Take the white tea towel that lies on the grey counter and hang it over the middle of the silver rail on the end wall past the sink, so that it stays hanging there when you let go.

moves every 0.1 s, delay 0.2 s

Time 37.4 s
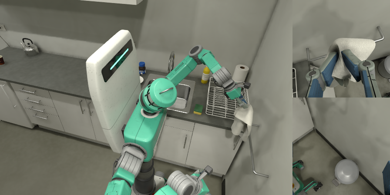C540 R566706346570566529533507406116e461692285 L632677442567568471460500408005e585652542

hold
hold
hold
hold
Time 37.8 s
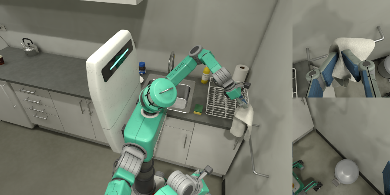C540 R566706346570566529533507406116e461692285 L632677442567568471460500408005e585653542

hold
hold
hold
hold
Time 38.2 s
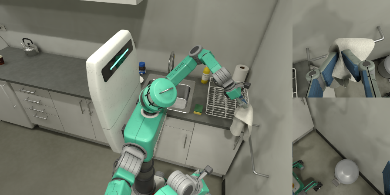C540 R566706346570566529533507406116e461692285 L632677442567568471460500408005e585653542

hold
hold
hold
hold
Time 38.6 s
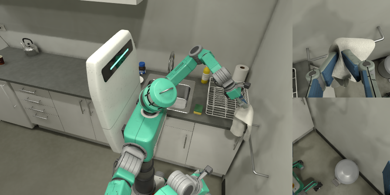C540 R566706346570566529533507406116e461692285 L632677442567568471460500408005e585653542

hold
hold
hold
hold
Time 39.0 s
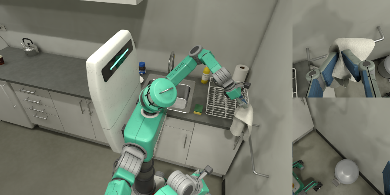C540 R566706346570566529533507406116e461692285 L632677442567568471460500408005e585653542

hold
hold
hold
hold
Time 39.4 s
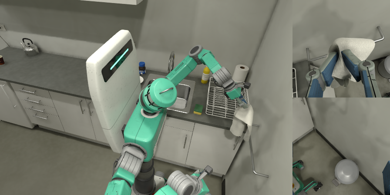C540 R566706346570566529533507406116e461692285 L632677442567568471460500408005e585652542

hold
hold
hold
hold
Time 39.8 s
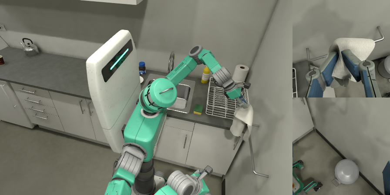C540 R566706346570566529533507406116e461692285 L632677442567568471460500408005e585652542

hold
hold
hold
hold
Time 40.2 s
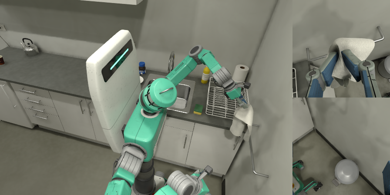C540 R566706346570566529533507406116e461692285 L632677442567568471460500408005e585652542

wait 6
L506499499
L513499497
L521500494500500499500
L528500492499499498500
L535500489499499498500
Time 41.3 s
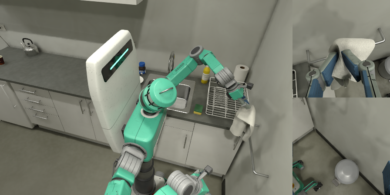C540 R566705346570566529533507406116e461692285 L638677440567568471460500408005e586653539

L539500488499499498500
L541500487499499497500
L540500488
L535500490499500498500
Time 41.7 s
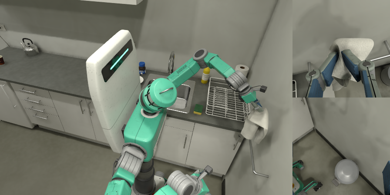C540 R566706346570566529533507406116e461692285 L655678434569567472462500407005e591655530

L529499492499500498500
L521499494499499498500
L514498496
L507498499
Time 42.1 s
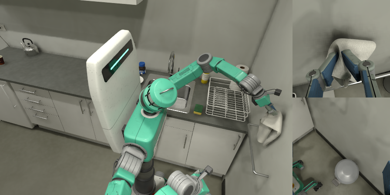C540 R566706346570566529533507406116e461692285 L668679430570565472463500407005e595658522

hold
hold
hold
hold
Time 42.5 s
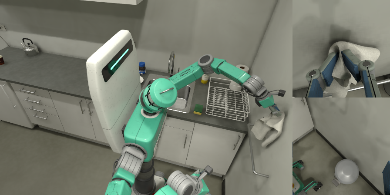C540 R566705346570566529533507406116e461692285 L670679429571565472463500407005e595658520

hold
hold
hold
hold
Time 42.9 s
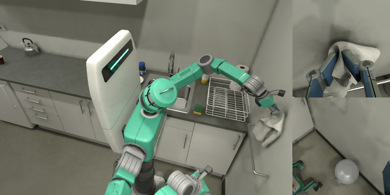C540 R566705346570566529533507406116e461692285 L670679429571565472463500407005e595658520

hold
hold
hold
hold
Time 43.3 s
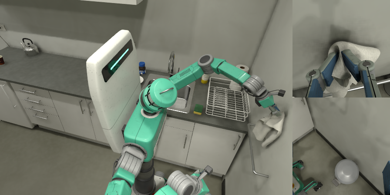C540 R566706346570566529533507406116e461692285 L670679429571565472463500407005e595658520

hold
hold
hold
hold
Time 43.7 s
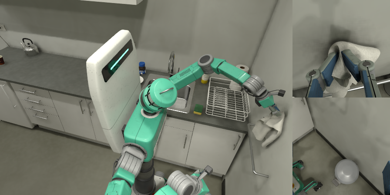C540 R566706346570566529533507406116e461692285 L670679429571565472463500407005e595658520

hold
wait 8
L499507501
L499516501
L500524501
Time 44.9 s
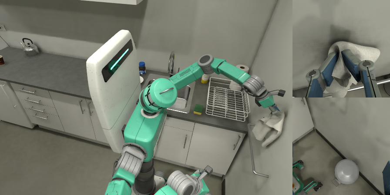C540 R566705346570566529533507406116e461692285 L670679429571565472463500407005e596658521

L500529500
L499532500
L499532501499501499500
L499534501e509516502
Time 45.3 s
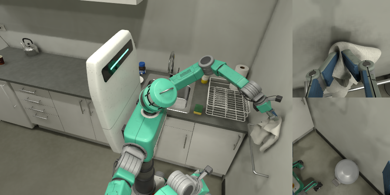C540 R566706346570566529533507406116e461692285 L670691428571565472463500407005e598662522

L498536501500500500500e509516500
L498538502500500501500e509516499
L498538502
L498538502500500501500
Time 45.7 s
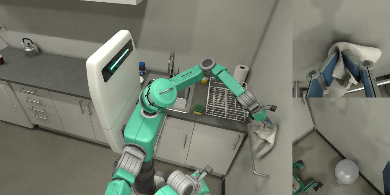C540 R566705346570566529533507406116e461692285 L670707428571564471463500407005e601668524

L497538502
L494535502
L490531504
L481523508
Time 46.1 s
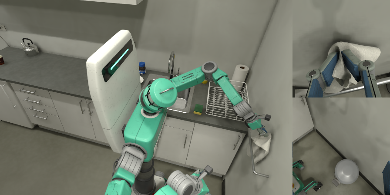C540 R566706346570566529533507406116e461692285 L669724428570565472463500407005e604675524

L471516511
L465512512
L463513513500500499500
L467519512
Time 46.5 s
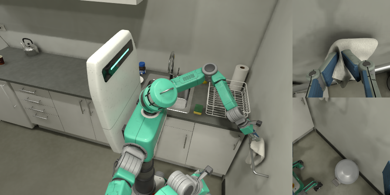C540 R566706346570566529533507406116e461692285 L660734431571565471463499407005e604677528

L472526510500500498500
L481533507499500497500
L489537504499500497500
L498536501499500497500
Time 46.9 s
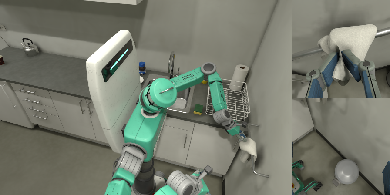C540 R566705346570566529533507406116e461692285 L646744436572562471463500407005e605681531

L504533499499500498500
L510529498499500498500
L514524497499500498500
L512519497499501498500
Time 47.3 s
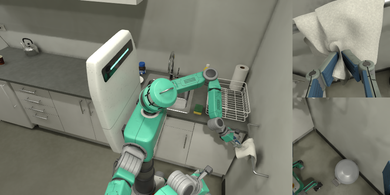C540 R566706346570566529533507406116e461692285 L646758436575560470463500407005e608689529

L509514498
L505506500
L501501501
hold
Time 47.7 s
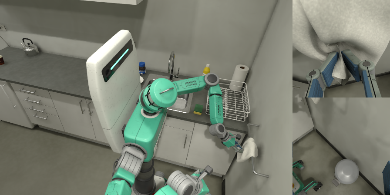C540 R566706346570566529533507406116e461692285 L652768434576557469463500407005e610696525

hold
hold
hold
hold
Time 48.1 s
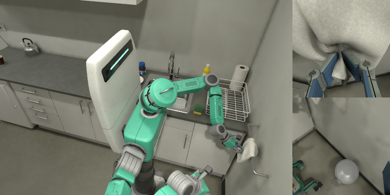C540 R566705346570566529533507406116e461692285 L652768434576557469462500407005e610697526

hold
hold
hold
hold
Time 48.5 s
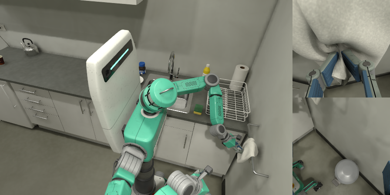C540 R566705346570566529533507406116e461692285 L652768434576557469462500407005e610696526

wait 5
L499498502500500500540
L497498502499499500540
L491496504499499500540
L483494507500500500540
L473491510500500499540
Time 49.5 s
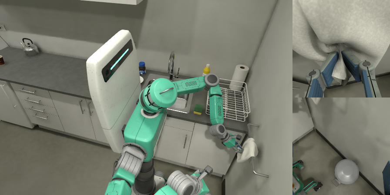C540 R566706346570566529533507406116e461692285 L651768434576557470463499407005e610696526

L466489512500500500540
L466485511500500500531
L471479510500500500540
L478471508
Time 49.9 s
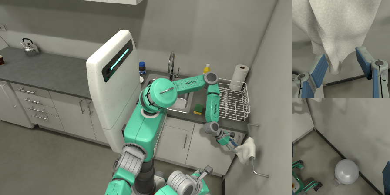C540 R566706346570566529533507406116e461692285 L641765438576557469463500407045e609695529

L486463505501500501512
L492455503501500502500
L496450502501500502510e488473510
L498449502
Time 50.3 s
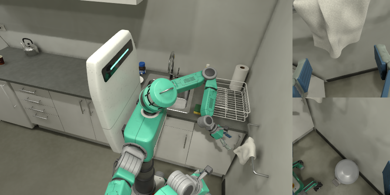C540 R566705346570566529533507406116e461692285 L631751441576558469463500407095e605684534

L499450502501500502509
L498452501
L498456501500499501504
L499466502500499501500
